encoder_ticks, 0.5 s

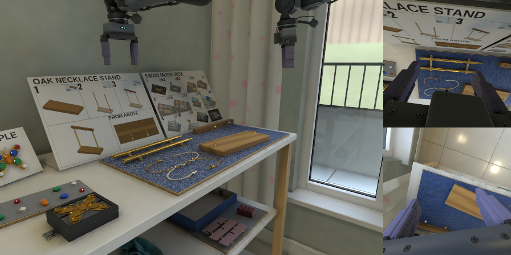R joints -54 24 -19 135 19 -82 -23, 95 -231 1098, -7 -5 -100, -55 83 0, 94. L joints 6 0 -1 93 1 -99 0, 469 238 1111, 0 0 -100, 0 -100 0, 94. Torso joints 781. Base. Camera -377 719 1108, 70 -68 -24, -70 -72 0
1435,2318,1829,3582,2270,1115,1790,94,2118,2048,2033,3111,2059,916,2052,94,781,0,0,2048

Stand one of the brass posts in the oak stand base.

1434,2317,1831,3582,2269,1116,1788,94,2118,2048,2032,3110,2060,916,2052,94,781,4,-7,2058
